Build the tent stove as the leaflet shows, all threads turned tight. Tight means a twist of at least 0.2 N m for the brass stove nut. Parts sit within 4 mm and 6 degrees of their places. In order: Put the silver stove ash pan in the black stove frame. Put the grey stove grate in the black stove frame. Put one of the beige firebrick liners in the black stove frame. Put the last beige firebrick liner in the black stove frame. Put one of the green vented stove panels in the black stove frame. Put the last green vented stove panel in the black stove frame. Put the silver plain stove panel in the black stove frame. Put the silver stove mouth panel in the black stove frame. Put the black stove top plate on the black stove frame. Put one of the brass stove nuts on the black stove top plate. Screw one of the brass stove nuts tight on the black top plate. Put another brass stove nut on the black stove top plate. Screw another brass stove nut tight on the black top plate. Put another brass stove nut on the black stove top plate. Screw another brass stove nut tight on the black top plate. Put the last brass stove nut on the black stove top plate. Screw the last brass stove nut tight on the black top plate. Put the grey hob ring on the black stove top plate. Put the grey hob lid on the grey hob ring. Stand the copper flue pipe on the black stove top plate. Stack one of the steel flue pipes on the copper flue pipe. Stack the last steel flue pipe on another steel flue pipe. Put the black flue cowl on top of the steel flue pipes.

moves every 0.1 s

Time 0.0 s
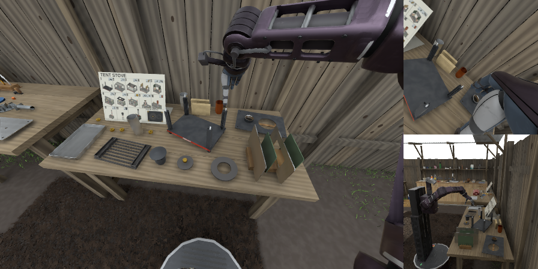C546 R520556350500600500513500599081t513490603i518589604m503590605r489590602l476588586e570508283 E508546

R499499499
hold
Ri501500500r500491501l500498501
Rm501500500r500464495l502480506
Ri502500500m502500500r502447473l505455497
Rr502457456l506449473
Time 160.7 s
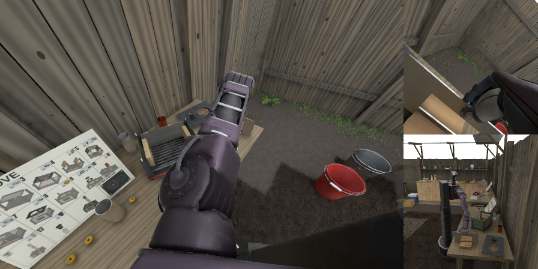C546 R554629417509599511561486578000t513532605i521545606m505545606r492534555l482533550e525548340 E415546

Rt504533481i496487492m499486490r500500497l500500498
Rt507541470i495481488m498481486
Rt507538472l500500498
Rt507537473i496479488m498479486r500500498l501500498
Rt507537474r500500498
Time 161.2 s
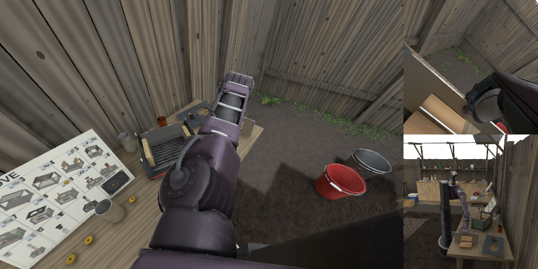C546 R554630416509599511561486578000t513536604i519545605m505545605r492534551l483533547e525548340 E415546

Rr500500498l500500498
hold
Rr500500498l500500498
R498494498
R499486498
R499477498r500501498l500501499
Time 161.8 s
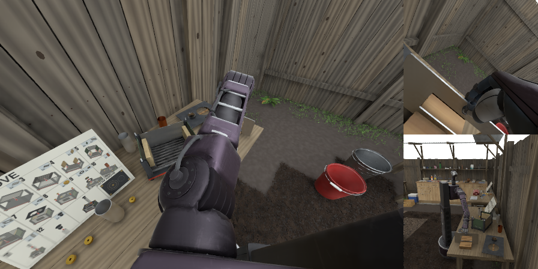C546 R553628416509599511561486578000t513536604i519545605m505545605r492534549l482533545e526547339 E415546

R499471497500499500500
R496465496500496500500
R492459494500492500500
R486452492501487500500
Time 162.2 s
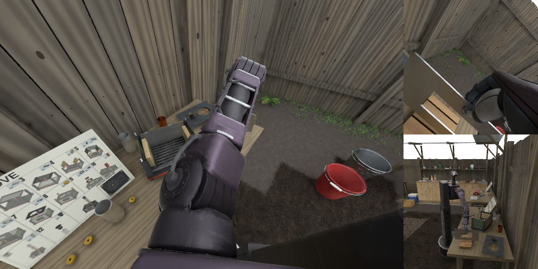C546 R553616416509599511557486581000t513536604i519545605m505545605r492535548l482534544e530537336 E415546

R479444489501481500500t506537474r499501499l500501499
R474439487501476500500e514454475
R472440486501473500500
R471444485501472500500
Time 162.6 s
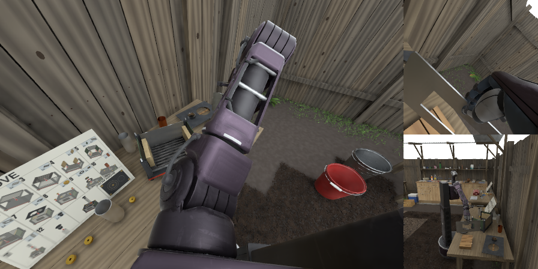C546 R544595413506599514531485594000t513536604i519545605m505545605r491535547l482535543e535519327 E415546

R471448485501471501500
R468451484500471501500
R464454482500471501500
R457461480500472501500
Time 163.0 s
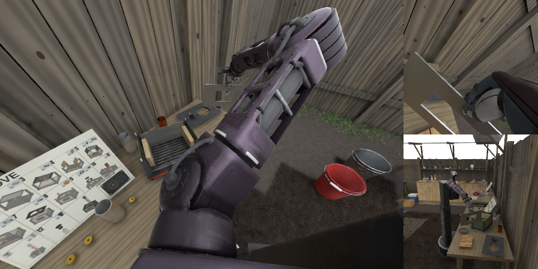C546 R534579408501599515499485599000t513536604i519545605m505545605r491535547l482535543e548516314 E415546

R450472478501473501500
R448487477501476501500
R451502479500480501500
R463513484500485501500
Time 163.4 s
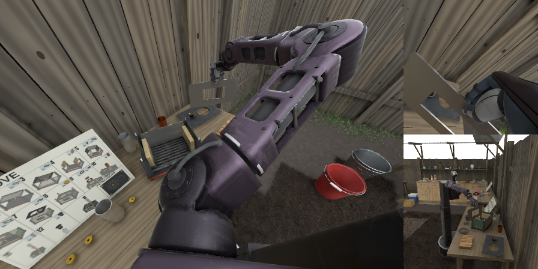C546 R516570401495599516466484593000t513536604i519545605m505545605r491535547l482535543e553519311 E415546

R477518490500490501500
R489515495500495501500
hold
hold
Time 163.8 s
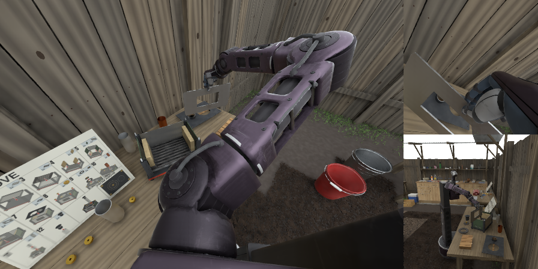C546 R508577397493599515455483588000t513536604i519545605m505544605r491535547l482535543e553522313 E415546

hold
hold
R499498498 B498508500
B495523500
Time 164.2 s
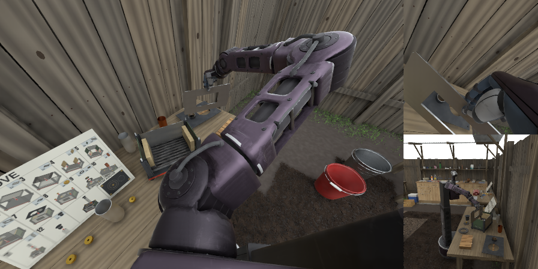C546 R508577397492599515456484588000t513536604i519545605m505544605r491535547l482535543e554522312 E415546

Rt505537475i496479489r500501500 B492539500
B490550500
B489556500
B489555500
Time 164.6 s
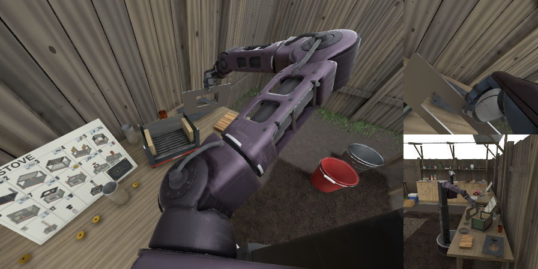C546 R508576397492599515456483588000t513536604i519545605m505544605r491536547l482535543e554522312 E415546

B490548500
B493536500
B496520500
hold
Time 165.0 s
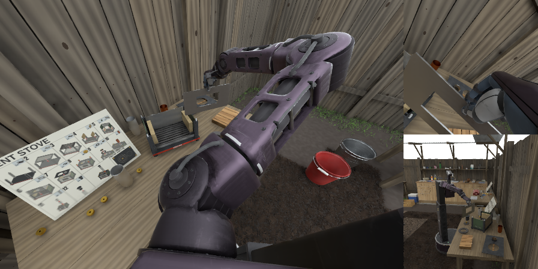C546 R508576398492599515456483588000t513536604i519545605m505544605r491536547l482535543e553523314 E415546

hold
hold
hold
hold
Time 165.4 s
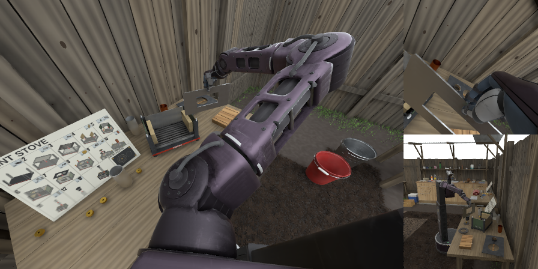C546 R508577397492599514456484588000t513536604i519545605m505544605r491536547l482535543e553522312 E415546

hold
hold
hold
hold
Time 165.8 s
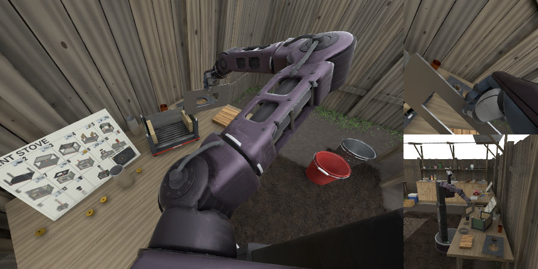C546 R508577397492599515456483588000t513536604i519545605m505544605r491536547l482535543e553522313 E415546

hold
hold
R490496494
R481495491
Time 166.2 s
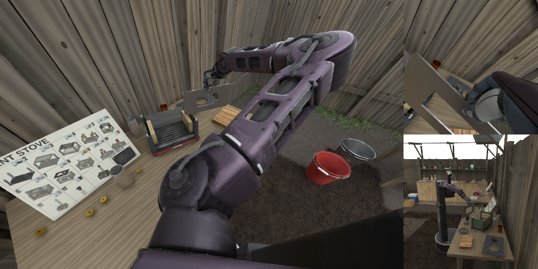C546 R507577397492599515456483588000t513536604i519545605m505544605r491536547l482535543e553521313 E415546

R467492485500499500500
R457490481500498500500
R448490477500497500500
R444491474500497500500t504537475
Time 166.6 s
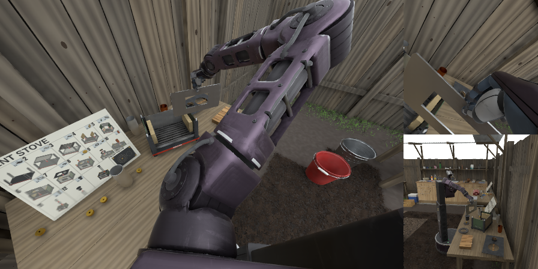C546 R492574391492599514454484587000t513536604i519545605m505544605r491536547l482535543e545511314 E415546

R441496473500497501500
R442503473500497501500e475494514
R448516476
R458526481500498501500
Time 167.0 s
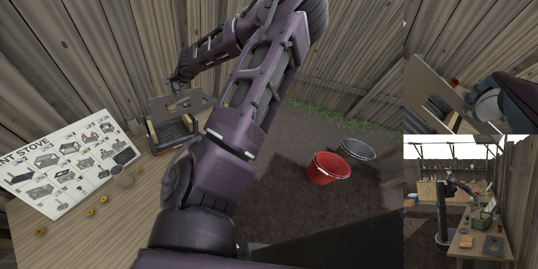C546 R471576382492599514450484585000t513536604i519545605m505544605r491536547l482535543e535507319 E415546

R472531487
R483530491500498500500
R493523495
R497516496
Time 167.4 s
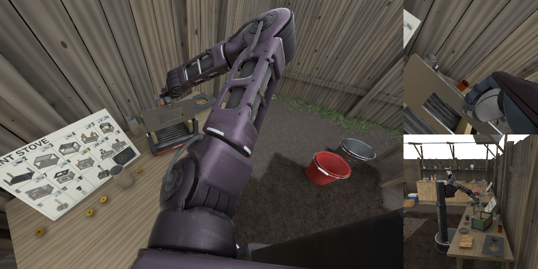C546 R463587378491599514449484584000t513536604i519545605m505544605r491536547l482535543e534517327 E415546

R499507498
hold
hold
R500497498
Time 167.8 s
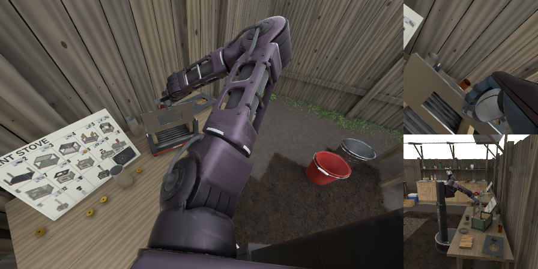C546 R462590378491599513449484584000t513536604i519545605m505544605r491536547l482535543e534519328 E415546

hold
R500499498501500500500
R500501499501501499500
R500503499501501498500
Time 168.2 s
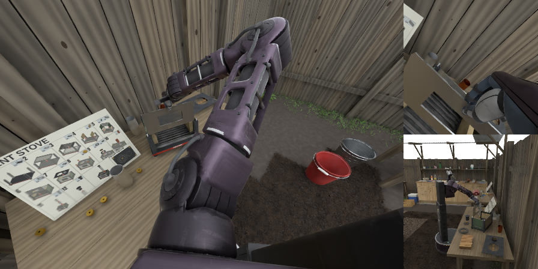C546 R463591378491599514449483584000t513536604i519545605m505544605r491536547l482535543e534520328 E415546

R500503499
R499502498
R499501498
R500502498
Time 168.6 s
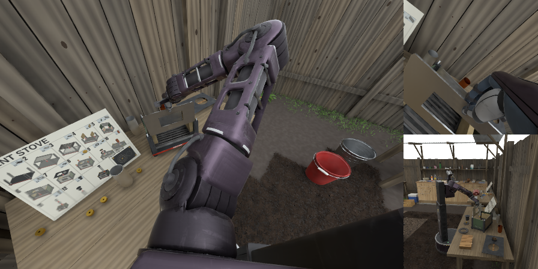C546 R463593378493599515449484584000t513536604i519545605m505544605r491536547l482535543e533521329 E415546

R500503498
R500503498
R499502498
hold
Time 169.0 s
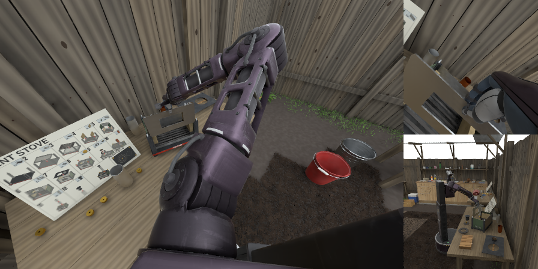C546 R463594378493599515449484584000t513536604i519545605m505544605r491536547l482535543e533522330 E415546

hold
R500498499
hold
hold
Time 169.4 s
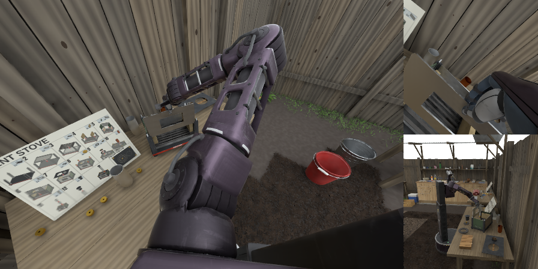C546 R463595378493599515449484584000t513536604i519545605m505544605r491536547l482535543e533522330 E415546

hold
hold
hold
R500498499
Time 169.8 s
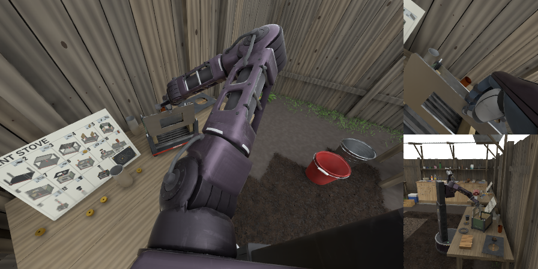C546 R463595378493599515449484584000t513536604i519545605m505544605r491536547l482535543e533522330 E415546

Rt504536476
hold
hold
R500506498
R500515498
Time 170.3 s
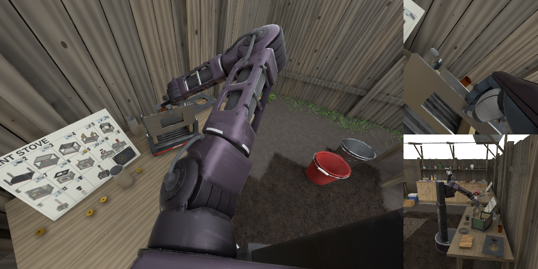C546 R463596378493599515449484584000t513536604i519545605m505544605r491536547l482535543e533523330 E415546

R499527498
R499534499
R499540499
R500541499
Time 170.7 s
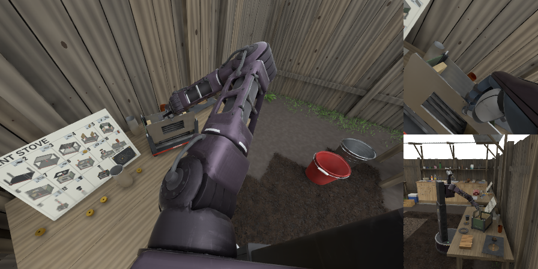C546 R463609378493599515449484584000t513535604i519545605m505544605r491536547l482535543e532532334 E415546

R500538498
R500532498
R500523498501500500500
R500513498
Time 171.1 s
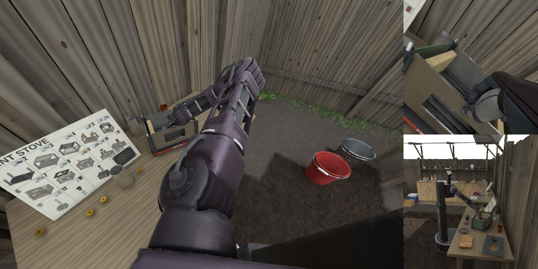C546 R463623378493599515449484584000t513535604i519545605m505544605r491536547l482535543e529540338 E415546

R500504499
hold
R499498498
hold
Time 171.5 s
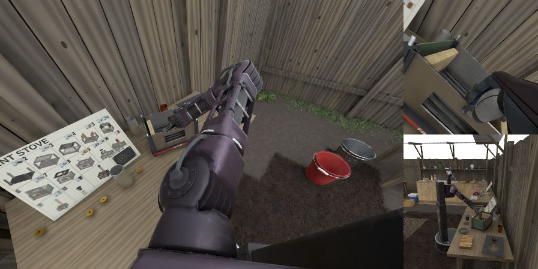C546 R463624378493599515449483584000t513535604i519545605m505544605r491536547l482535543e528541338 E415546

hold
R500500499t501520491i498489495m499489494
Rt499500500i500499500m500499500
Rt500498500i500502500m500502500
Rt500497500i500504500m500504500
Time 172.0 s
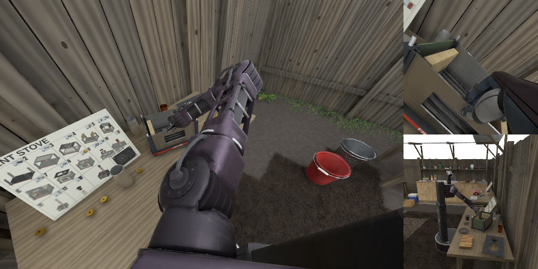C546 R463624378492599515449483584001t513533604i519547606m506546605r491536547l482535543e528541338 E415546

Rt500494499i500506499m500506499r500500501l500500501
Rt500493500i500506500m500506500r500497503l501498503
R499499499t500496500i501503500m500503500r500499504l500499503
Ri501500500r500499503l501498503
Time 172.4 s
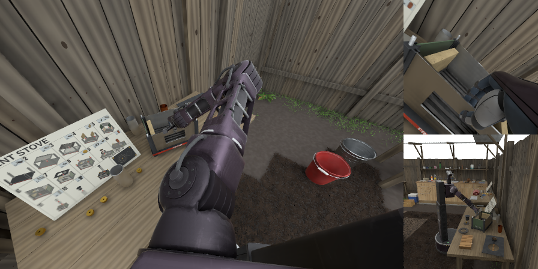C546 R463624378493599515449483584013t513527604i520552605m506552605r491534550l482534546e528541338 E415546

Rr500501504l500499504
Rr500499504
Rr500499504
Rr500500502l501500501
Rr500500501
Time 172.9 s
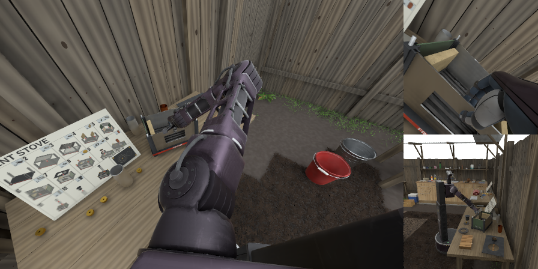C546 R463624378493599515449483584012t513527604i520552605m506552605r492534555l482533549e528541338 E415546

R500498499t500493500i500507500m500507500
R500489499t500481500i500519500m500519500
R499479499t500481500i500519500m499519500
R499470499
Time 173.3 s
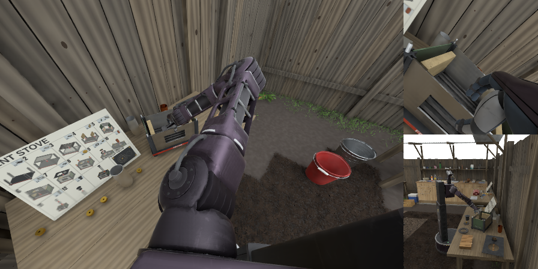C546 R463619378493599515449483584047t513510604i520569605m505569605r492534555l482533550e529539337 E415546

R499466499
R499466499m500501500
R499471499
R499482499
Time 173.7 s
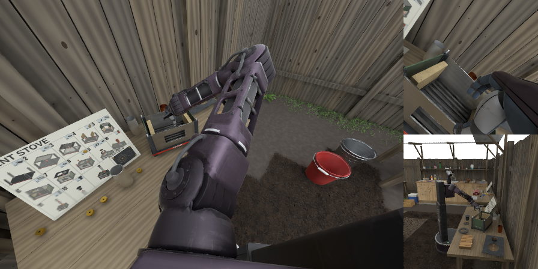C546 R463608378493599515449483584052t513507604i520572605m505572605r492534555l482533550e532532334 E415546

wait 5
R500500499
hold
hold
hold
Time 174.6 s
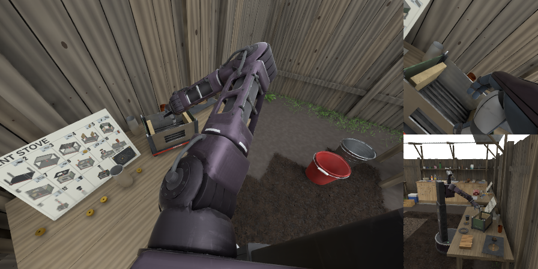C546 R463606378493599515449483584052t513507604i520572605m505572605r492534555l482533550e532530334 E415546

B500498500
B498493500
R499500500 B496486500
B495479500
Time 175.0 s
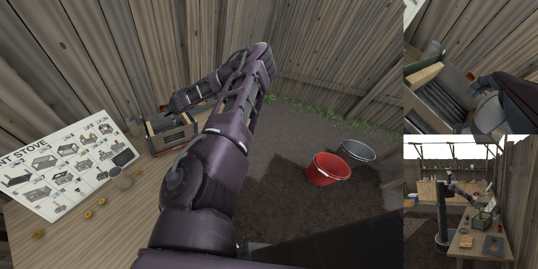C546 R463606379493599516449483584052t513507604i520572605m505572605r492534555l482533550e532531334 E415546

B494472500
B492465500
B490458501
B488452501
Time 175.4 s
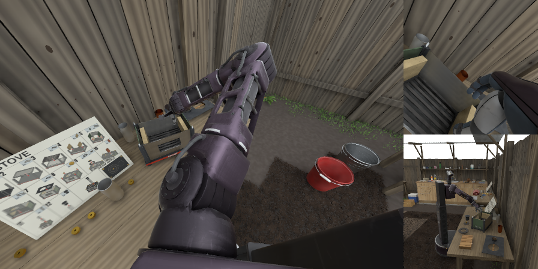C546 R463606379493599515449483584052t513507604i520572605m505572605r492534555l482533550e533531335 E415546

B487448500
B486445500
B486442501
B486440501
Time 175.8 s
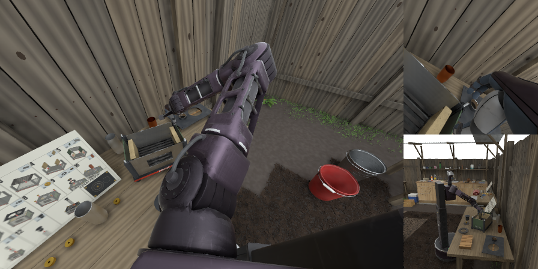C546 R463607379493599515449483584052t513507604i520572605m505572605r492534555l482533550e532530334 E415546

B485438500
B485439500
B485439501
B486441501
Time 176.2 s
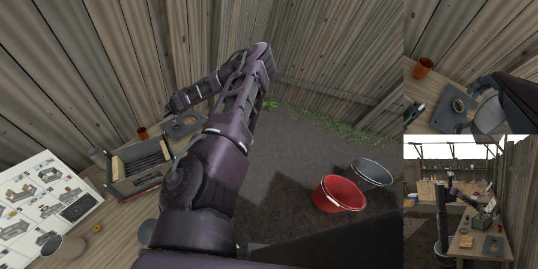C546 R463606378493599515449483584052t513507604i520572605m505572605r492534555l482533550e531530331 E415546

B486443500
B487447500
B488450500
B490456500
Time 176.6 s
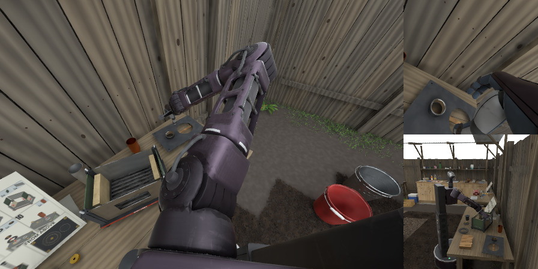C546 R463607378493599515449483584052t513507604i520572605m505572605r492534555l482533550e532530333 E415546

R499499498500500500500 B491462500
B492468501
B494475501
B496483500
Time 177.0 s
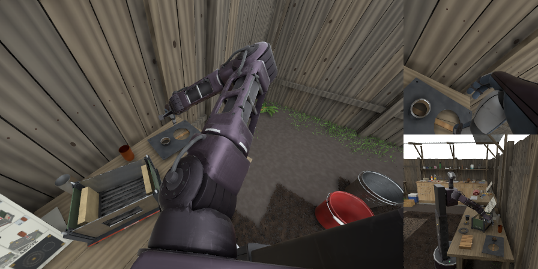C546 R463606378492599515449483584052t513507604i520572605m505572605r492534555l482533550e532530332 E415546

B498490500
hold
hold
hold
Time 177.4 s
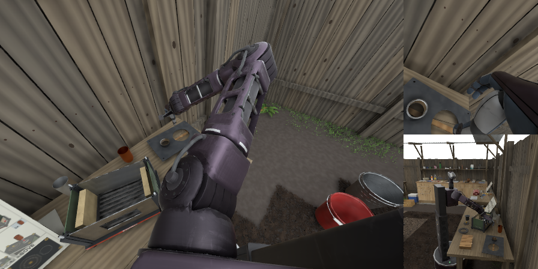C546 R463606378492599515449483584052t513507604i520572605m505572605r492534555l482533550e533530334 E415546

hold
hold
R497509502499506499500
R494518504497514499500
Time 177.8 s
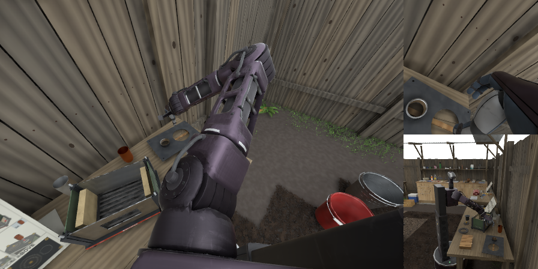C546 R462608379494599515453484587052t513507604i520572605m505572605r492534555l482533550e531531334 E415546

R490526506495523498500
R489530508494530498500
R489531508493535498500
R490529507492537499500
